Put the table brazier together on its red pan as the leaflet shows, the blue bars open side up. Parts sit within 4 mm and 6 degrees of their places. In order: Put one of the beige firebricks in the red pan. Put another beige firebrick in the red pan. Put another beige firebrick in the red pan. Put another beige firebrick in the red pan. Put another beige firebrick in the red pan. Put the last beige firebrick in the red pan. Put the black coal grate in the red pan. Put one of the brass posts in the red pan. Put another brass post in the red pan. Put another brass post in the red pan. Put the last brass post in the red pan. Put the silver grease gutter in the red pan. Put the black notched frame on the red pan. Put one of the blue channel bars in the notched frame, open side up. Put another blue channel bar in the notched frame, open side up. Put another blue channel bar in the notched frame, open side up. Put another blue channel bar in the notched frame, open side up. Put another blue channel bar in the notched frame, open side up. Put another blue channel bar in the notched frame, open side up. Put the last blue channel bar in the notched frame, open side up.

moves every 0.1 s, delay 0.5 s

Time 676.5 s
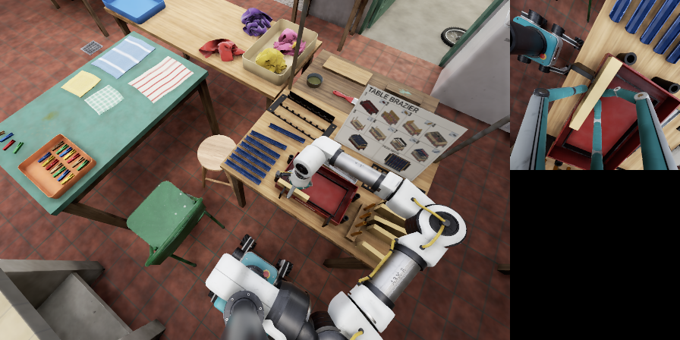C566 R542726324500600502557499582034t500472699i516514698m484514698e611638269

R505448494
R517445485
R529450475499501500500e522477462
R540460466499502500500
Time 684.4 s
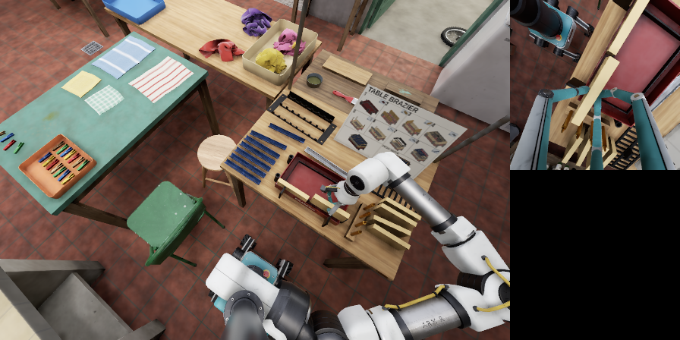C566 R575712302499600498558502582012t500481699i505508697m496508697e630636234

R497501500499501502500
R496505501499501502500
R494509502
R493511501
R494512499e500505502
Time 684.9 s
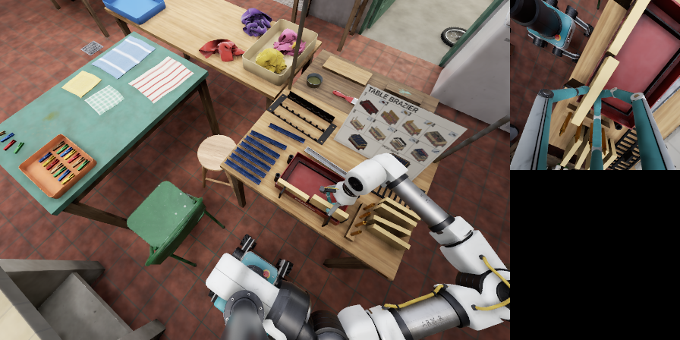C566 R575712302499600498558502582012t500481699i505508697m496508697e630637234

R495513498e502505498
R497513498i484482490m514482491e502507498
R498514499e502507498
R499515499e502507498
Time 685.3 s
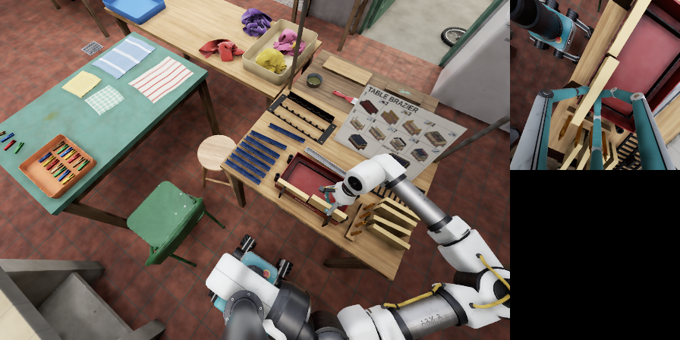C566 R574715303497600497558504581012t500481699i505508697m496508697e630639235

R499513499
hold
Ri484485492m515485492
hold
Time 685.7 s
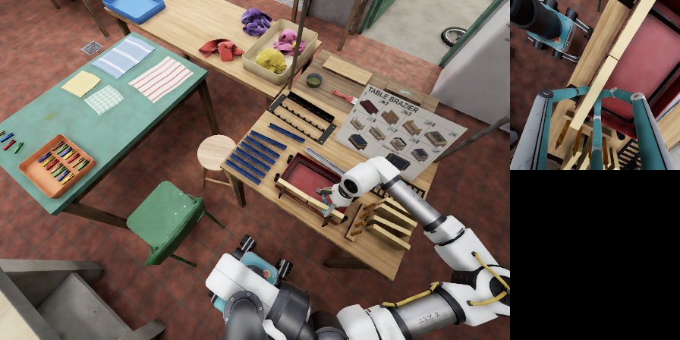C566 R573720302497600497558504581012t500481699i505508697m496508696e630640235

hold
hold
R500503499
R500496499
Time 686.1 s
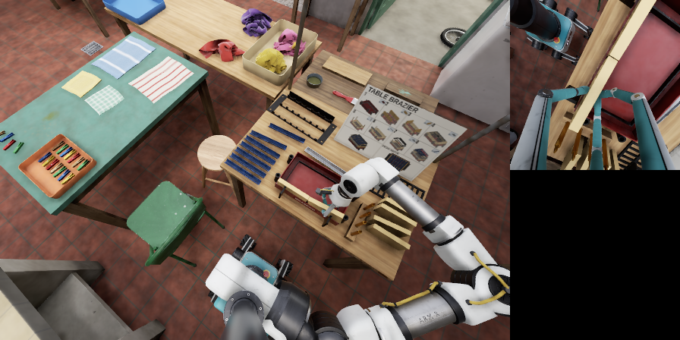C566 R574720303496600498558504581012t500482699i504508696m497508696e631640236

R501488499
R503481498500500500500
R504474498i483484491m515484491
R504472498
R502479499
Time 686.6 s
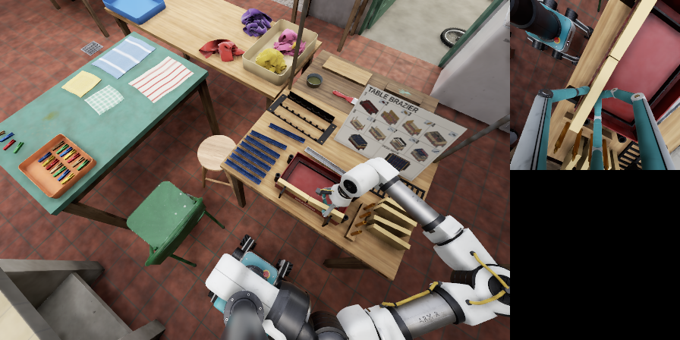C566 R573720303496600497558504581012t500482699i505509696m497509696e631640236

R500487500
hold
hold
hold
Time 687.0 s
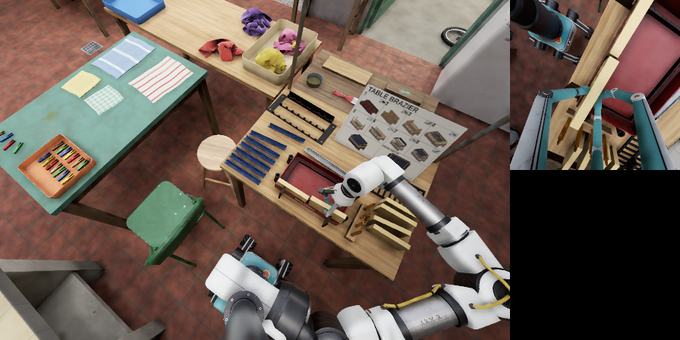C566 R575713302496600497558504581012t500482699i504509696m496509696e630638233

hold
R500495498503499504500
R501494497506499509500
R502497496508499512500
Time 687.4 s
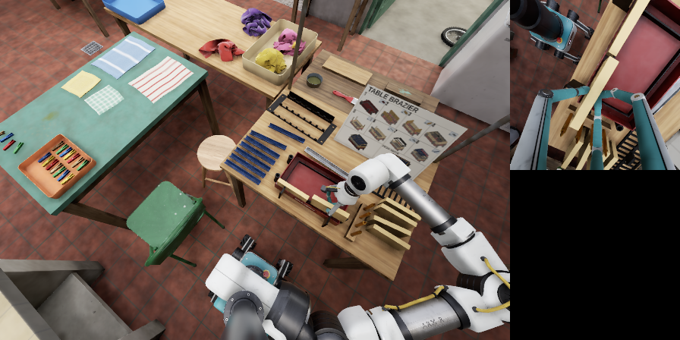C566 R575711302496600497558505581012t500482699i504509696m496509696e630637233

R502502496508499512500
R501502498506499509500
R500501499503500505500
hold
hold
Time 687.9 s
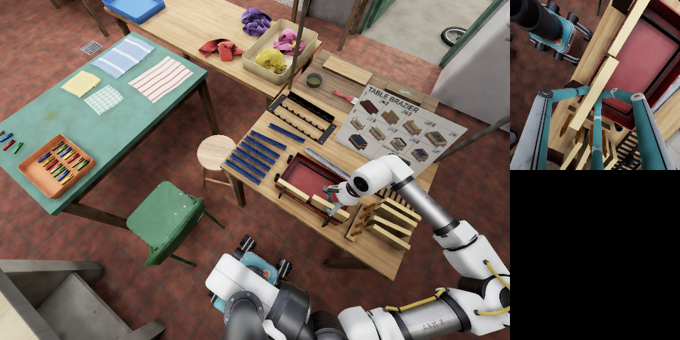C566 R575711302491600501557505582012t500482699i504509696m496509696e633639226

R498498500
hold
hold
hold
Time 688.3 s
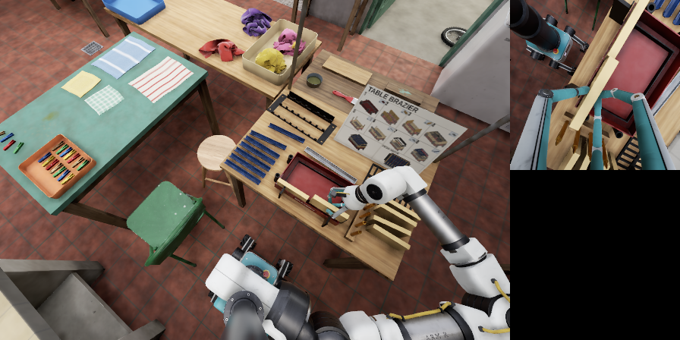C566 R575712302481598507556505582012t500482699i504509696m496509696e634643221

R498498499
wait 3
R497502502
R495507503500500501500e500502501
R494511503
R494512501
R494512498
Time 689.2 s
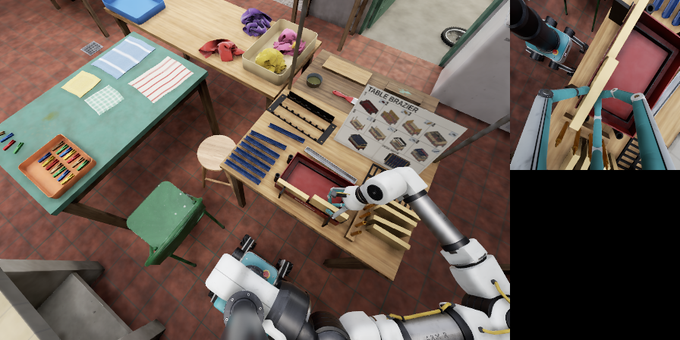C566 R575712302481598507557505582012t500482699i504509696m496509696e634643221

R495511497
R496511497
R497511498
R498513499
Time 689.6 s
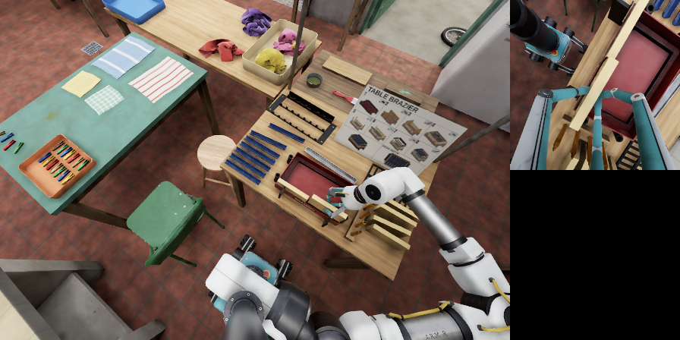C566 R574715302480598507557506582012t500482699i504509696m496509696e634644222

R499513500
R499509500
hold
hold
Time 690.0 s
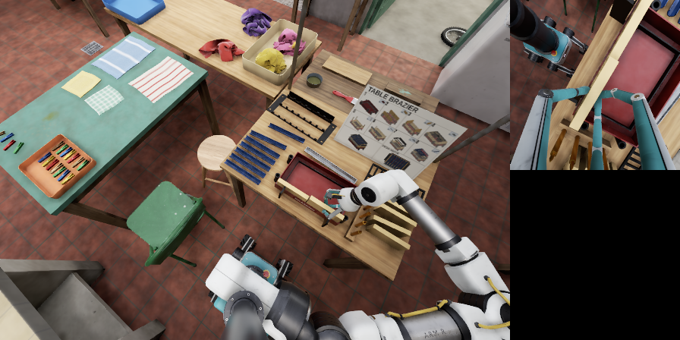C566 R573719302480598507557505582012t500482699i504510696m496510696e634646222

Ri484484491
hold
hold
R499499500t500512496i492492496m508492496
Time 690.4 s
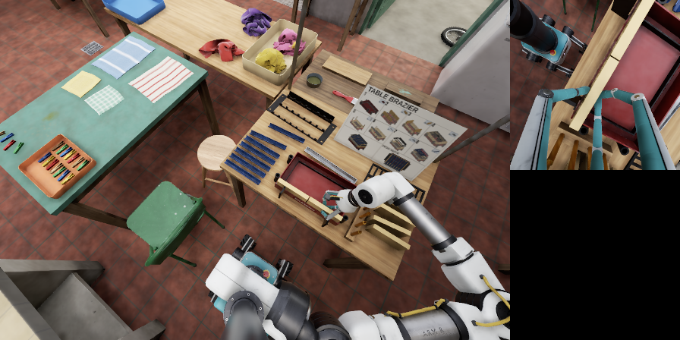C566 R573723302480598507557506582012t500482699i504510696m496510696e634647222

Rt500501500i500500501m500500501
Rt500499500i501500500m499500500
Rt500499500i501501500m499501500
Rt500499499i502500499m498500499
Rt500498500i502501500m498501500
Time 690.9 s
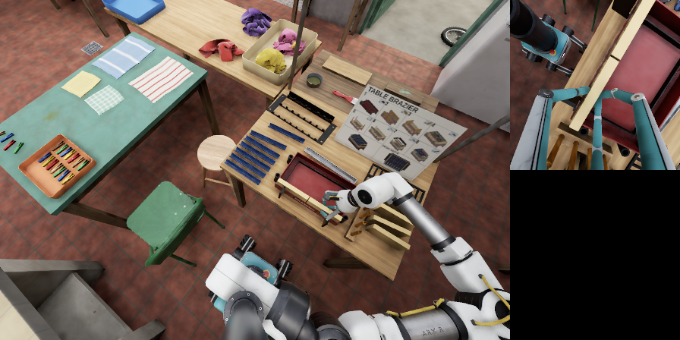C566 R573724302480598507557506582014t500481699i505510697m496510697e634647223

Rt500491500i512504501m488504501
Rt500490500i515504502m485504502
Rt500494500i513502502m486502502
Rt500500501i507500501
R498493499i504500501m496500501
R498483499t500501500
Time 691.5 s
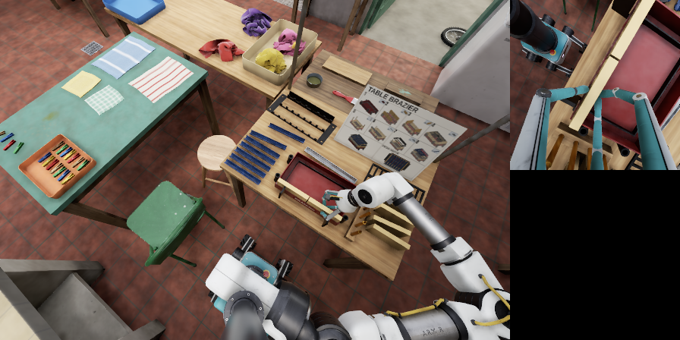C566 R573724302480598507557506582024t500476699i510512697m491512697e634647223

R499467499500501500500
R502452498500504499500e499479492
R507448496500513499500
R516458491499525498500
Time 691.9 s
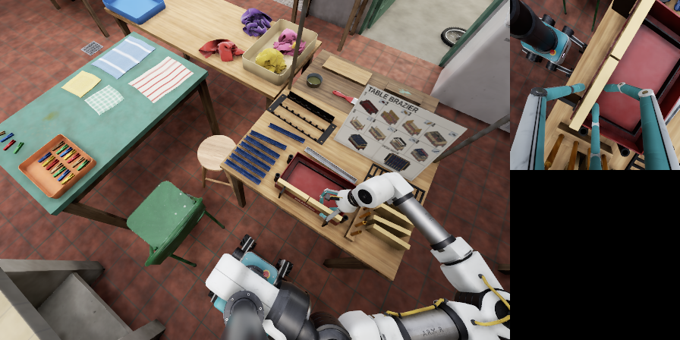C566 R573723302480598507557506582043t500471700i523514699m477514699e634647223

R523472487499535498500
R527482485498542498500
R528489484498544498500
R529492484497545498500e500495471
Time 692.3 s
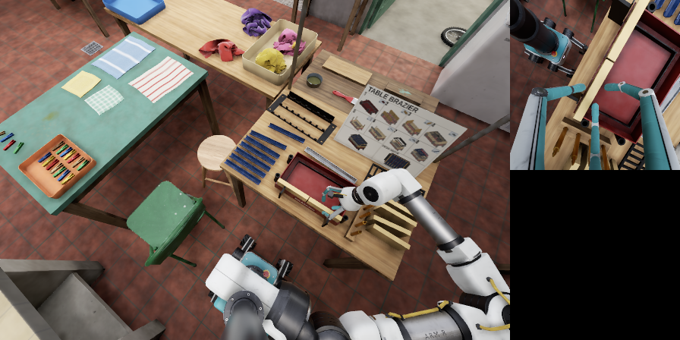C566 R574711302481598508560505579044t500471699i524514700m476514699e634642221

R529495485497545498500e500494472
R529497485497546498500
R529498485497546498500
R529499486497545499500
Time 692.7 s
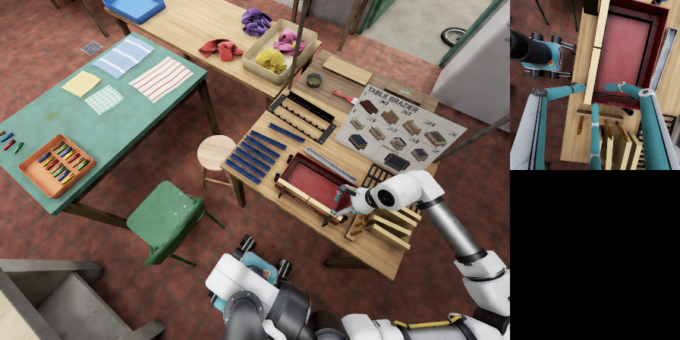C566 R583704298488598513588505548044t500471699i524514700m476514699e635639212

R529499486497545499500
R529501486497545500500
R529502486497546500500
R530503486497546501500e499503484
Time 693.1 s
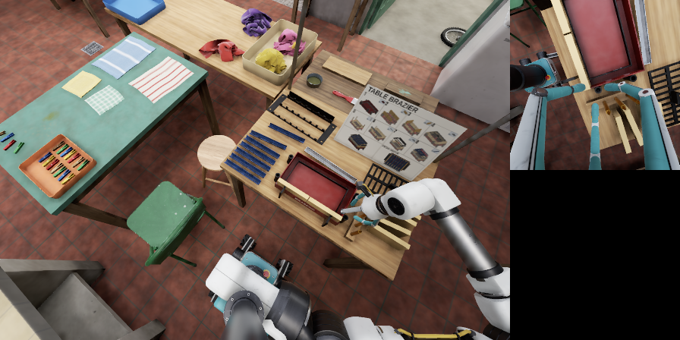C566 R594703293497599514600504492044t500471699i524514700m476514699e634637204

R530503486497546501500e499502485
R530504486497545501500e499503486
R530505486497545501500e499503487
R531506486498545502500
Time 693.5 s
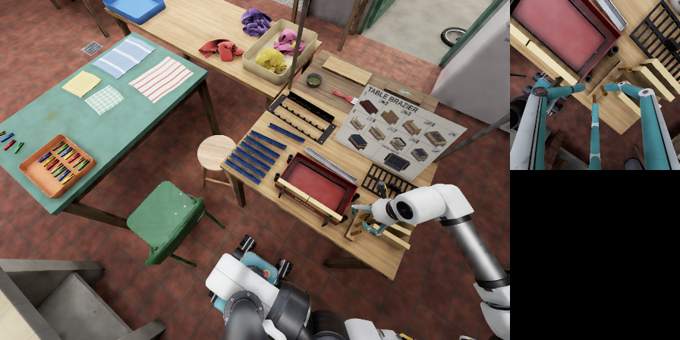C566 R604704289503599511587503450044t500471699i524514700m476514699e634638199

R531507486498545502500
R531508486498546502500
R531510486499545502500
R531512486499545503500
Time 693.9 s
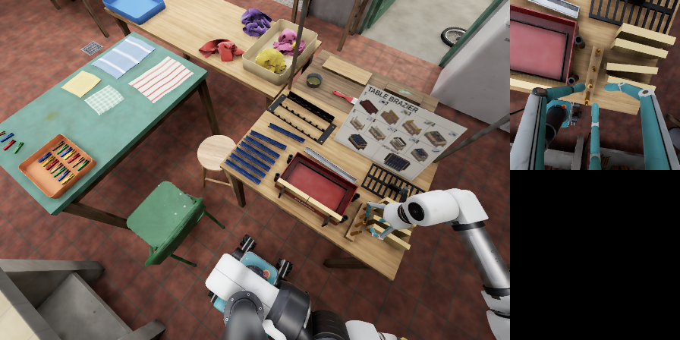C566 R614705284505600505551502414044t500471699i524514700m476514699e634639195

R531516485500545503500
R530520485500544503500
R526525487500538502500
R519528491500528501500e500509490
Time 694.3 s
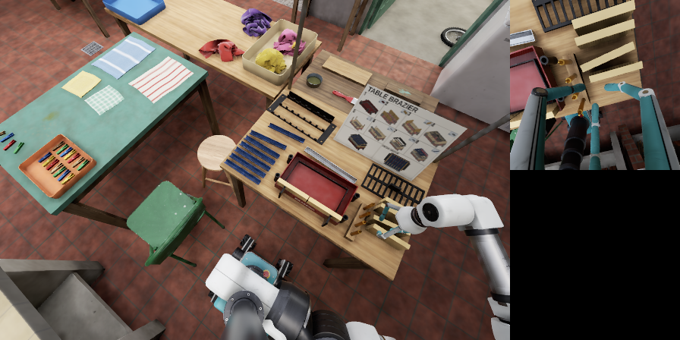C566 R624708279504600501503501400044t500471699i524514700m476514699e634641191

R511524495500517500500e500505494
R504515497
hold
hold
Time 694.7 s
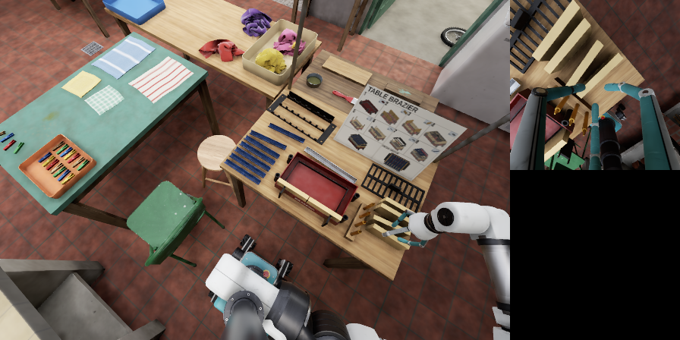C566 R634715275500600500456500410044t500471699i524514700m476514699e633645186

hold
hold
hold
hold
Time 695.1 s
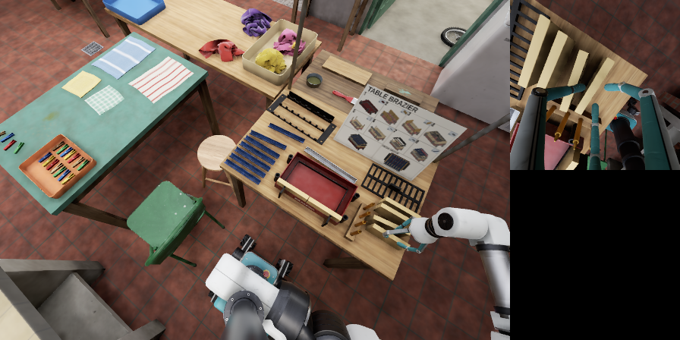C566 R637721273500600500443500418044t500471699i524514700m476514699e633646185

hold
R499498500
hold
hold
R498505501500501500500t500501500i498499500m501499500
R497513501t500507499i491494498m509495498
R497522500t500502500i498499500m502499500
R497525499t500505499i494496498m506496498
R498519499t500498501i504502501m496502501
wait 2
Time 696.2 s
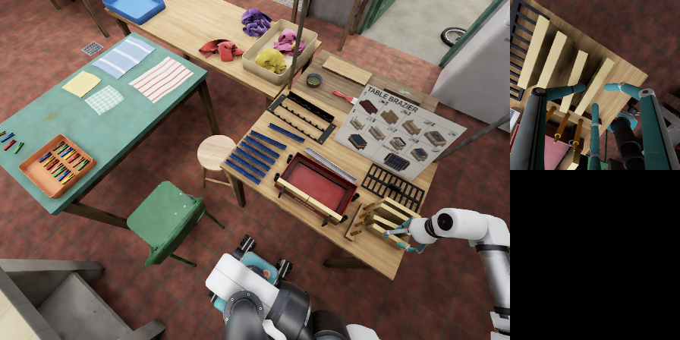C566 R637722274500600500442500418042t500472699i523514700m477514699e633647185

R498500500i501501500
hold
hold
Rt500506500i495497500m505497500
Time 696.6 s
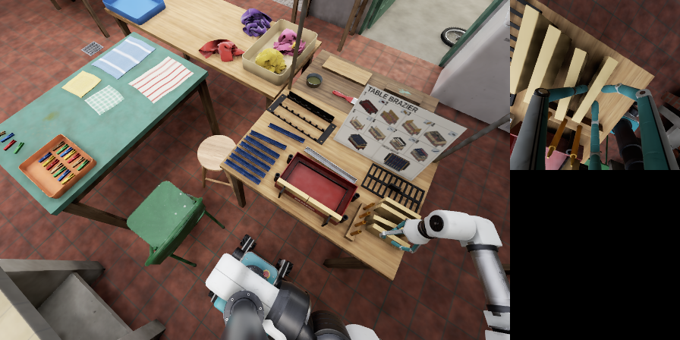C566 R637729274500600500442499419034t500475699i520511699m480512699e633648185

Rt500512500i491494500m509494500
Rt500507500i495497500m506497500
Rt500505498i494497498m506497498
Rt500513494i486491493m514491493
Rt500521491i477485489m523485489
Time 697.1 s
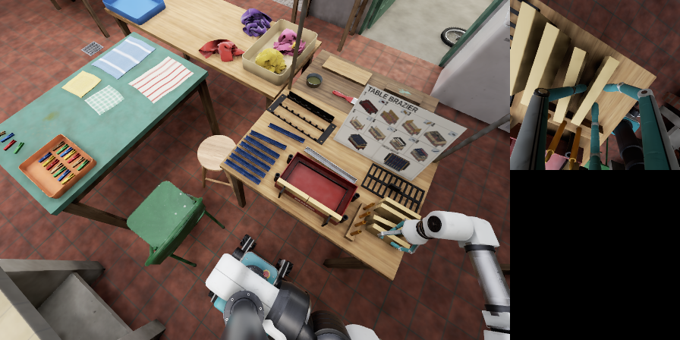C566 R636730274500600500442500419036t500476700i521512699m479513699e633648185

R498492500t500522492m519485491
R498480500t500524491i486484493m514485493
R499462500t500523492i490484495m509484495
R499445500t500522493i491483495m509483495
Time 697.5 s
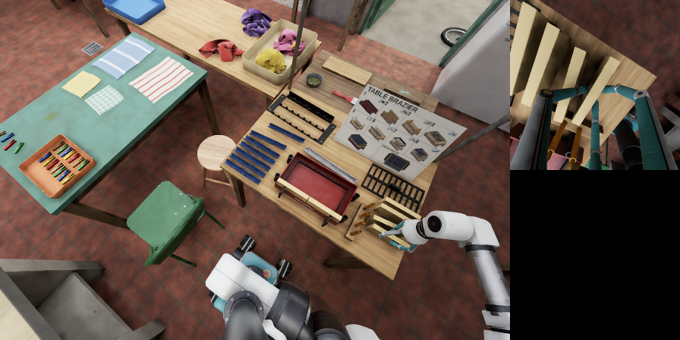C566 R636730274500600500442500419024t500480700i515510699m485510699e633648185

R495433503i492482494m509482494e498482503
R490428510
R480432521t500524492i493482494m507482494
R470442533
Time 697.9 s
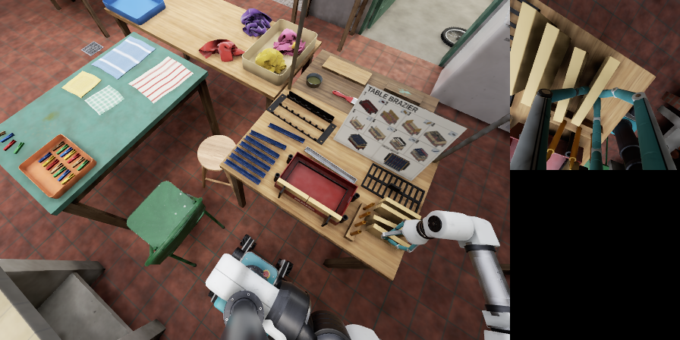C566 R636727274500600500442500419013t500482698i506509696m494509696e633648185

R461456543
R455469550t500525491i494482494m505482494
R451480555e498479556
R450488556i495482495m504482495e495481558
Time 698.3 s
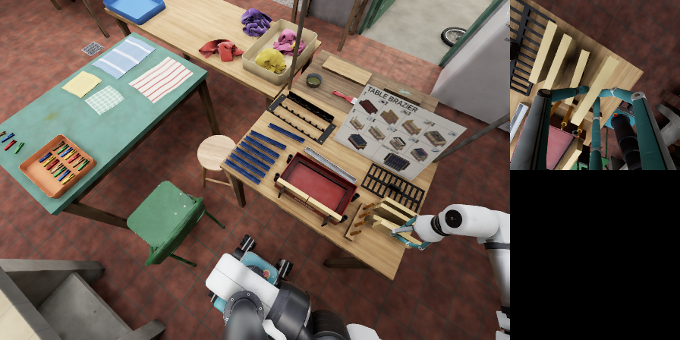C566 R635708276500600500442500419013t500480699i506507696m494507696e633641188

R449494557501500500500e492483558
R449499557i497481495m503482496e489486559
R449503557
R449505557501500499500
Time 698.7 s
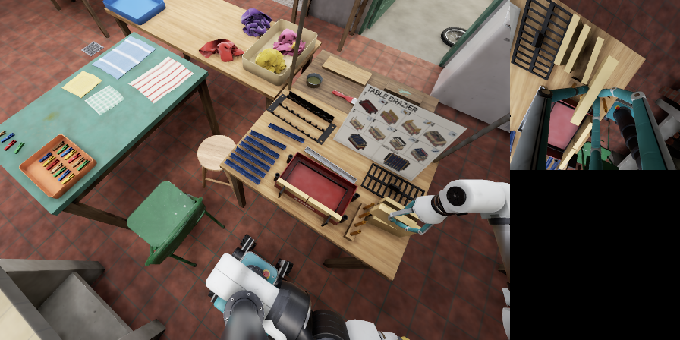C566 R624694289500600500442500419013t500480699i507507696m493507696e633633205

R449508556
R449510556
R450513556
R450515555e471503558
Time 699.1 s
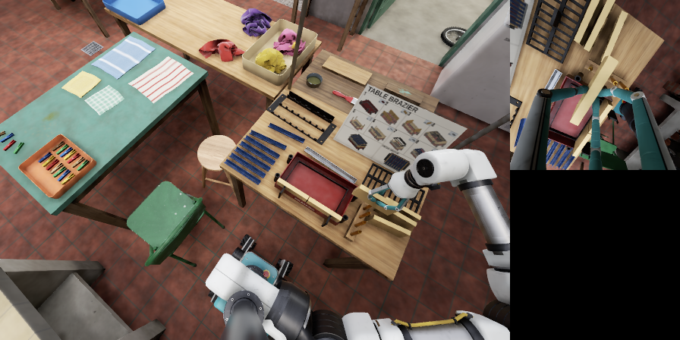C566 R608693307500600500442500419013t500479699i507506697m493506697e630628225

R451517555e468504556
R452519554
R454520551502500499500
R458521546
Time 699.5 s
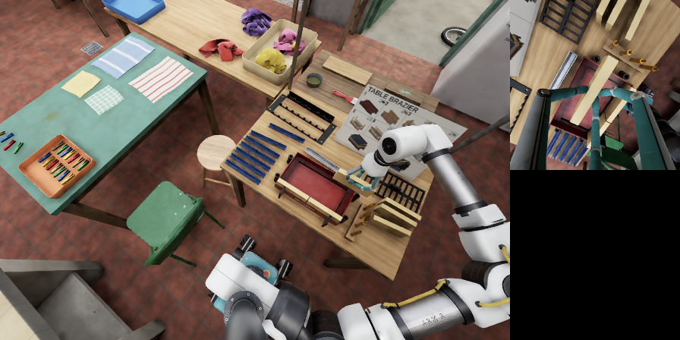C566 R592696326501600500442500418013t500479699i507506697m493506697e622627246

R465521538
R473520530
R481516519t500527490i497482495m502482495
R489509510
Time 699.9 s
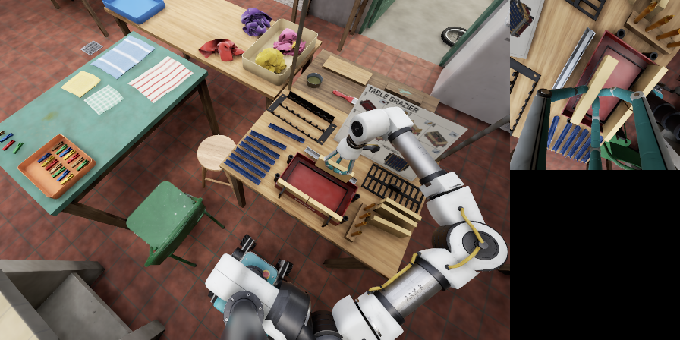C566 R577702343500600500442500418013t500479699i507506697m493506697e611628264

hold
hold
hold
R497500498
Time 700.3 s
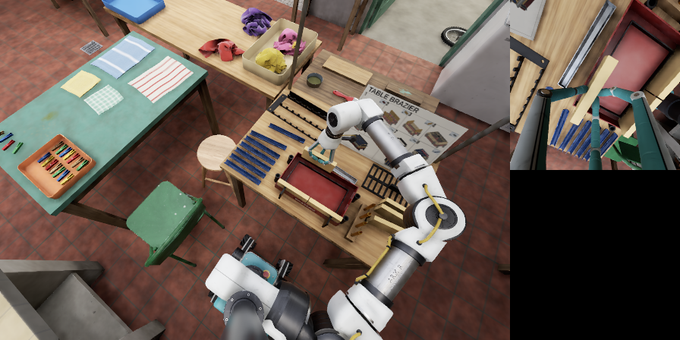C566 R567710355501600501442501418013t500479699i507506697m493506697e603632274

R496503498
R496507498
R498510499
R499512500
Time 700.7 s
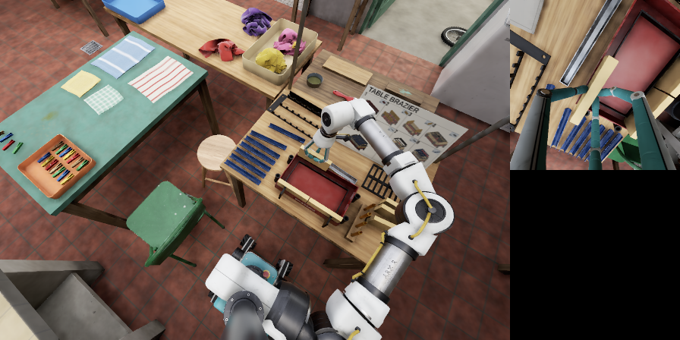C566 R566712357501600501442502418013t500479699i507506696m493506697e602633275

R501512502
R500512502
R500512501
R499512499
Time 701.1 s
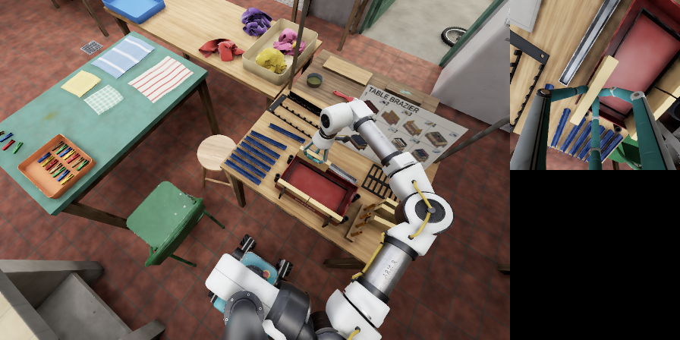C566 R565714357501600501442502418013t500479699i507506696m493506697e602634276

R499512499
R498509499t500528489i498482496
hold
hold
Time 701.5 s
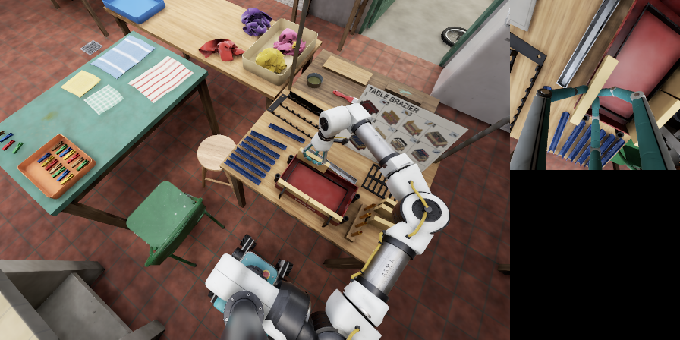C566 R565719358501600501442502418013t500479699i507506696m493506697e602637276

hold
hold
R499499500t500514495i498493498m502493498
Rt500500501i500500501m500500501
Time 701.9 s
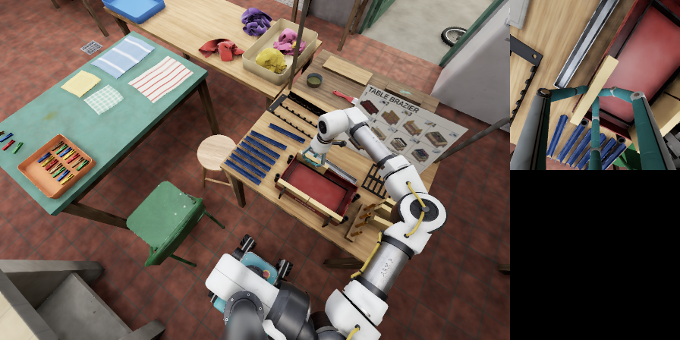C566 R565723357501600501442502418013t500479699i507506697m493506697e603639276

Rt500499500i501500500m499500500
Rt500499500i502500500m498500500
R499499499t500499499i503500499m497500499
Rt500498500i503501500m497501500
Rt500492500i514506501m486506501
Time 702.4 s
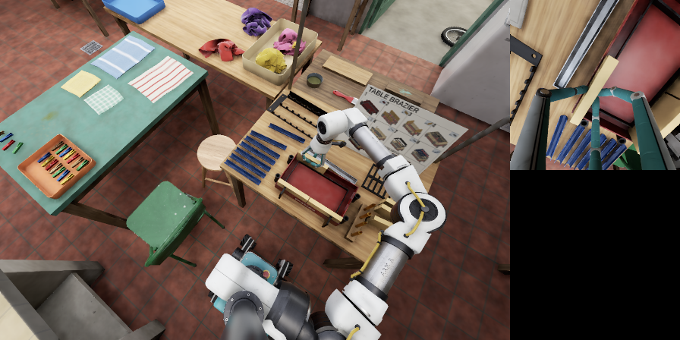C566 R565723358501600501442502418015t500478699i507507697m493507697e603639277

Ri515507502m485507502
Rt500497500i511505502m489505502
Rt500502500
R500492499i501500501m499500501
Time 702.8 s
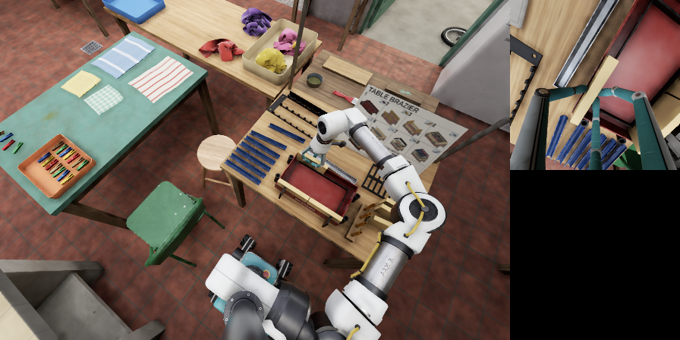C566 R565723358501600501442502418020t500476699i510508697m490508697e603639277

R502479497
R510466488500499500500
R523460475
R536461463500498500500
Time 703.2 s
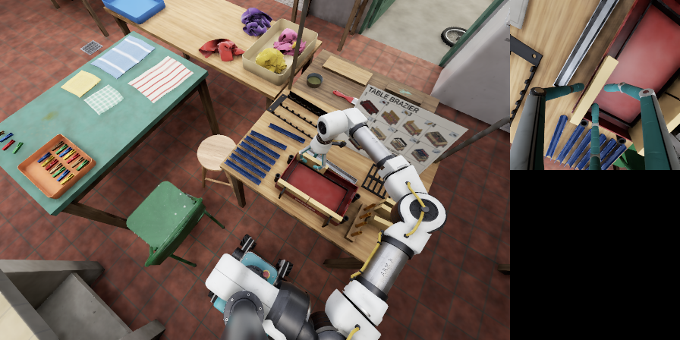C566 R565723358501600501442502418044t500470699i524514699m476514699e603639277

R545468455499498500500
R549475451499497500500e538488448
R551482449499497500500e536492445
R551487447499497500500
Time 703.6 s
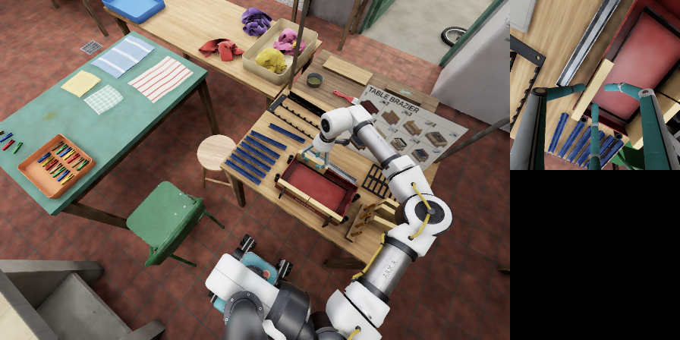C566 R570713353501600502443502418043t500471699i524514699m476514700e606635272

R552491446499497500500
R553494447499497500500
R553497447
R552499447499497500500
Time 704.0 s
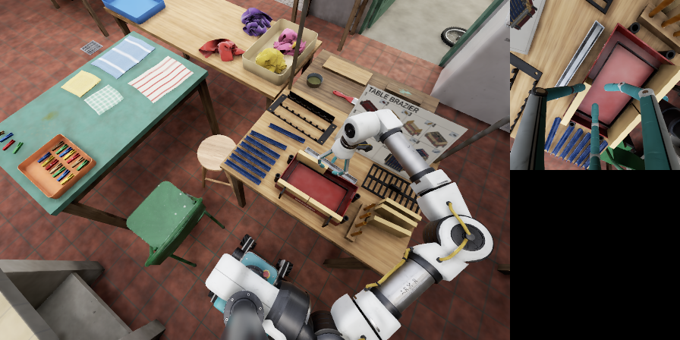C566 R584706340501600502445502416043t500471699i524514699m476514700e618630256

R552501447499497500500e518509441
R552504447499497500500e515511441
R552507447499497500500e512513441
R551511447e509515443
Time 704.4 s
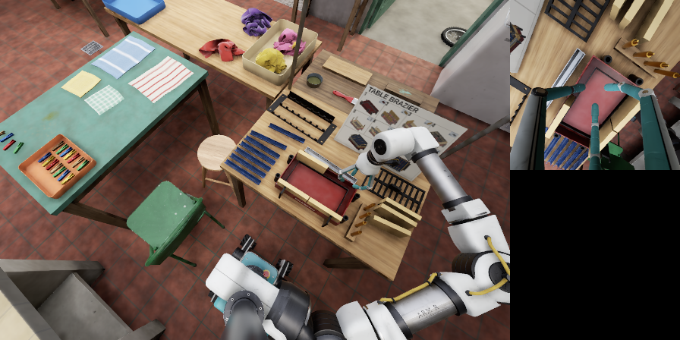C566 R601704323501600501448502415043t500471699i524514699m476514700e628631237

R551515448499498500500
R548520452499498500500
R542524458499498500500
R533528467499498500500
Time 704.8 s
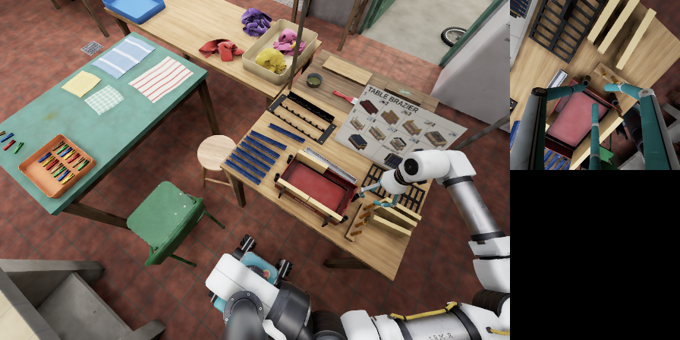C566 R619706306500600501451501413043t500471699i524514699m476514700e633634218

R522530477
R512526485
R505516493
hold
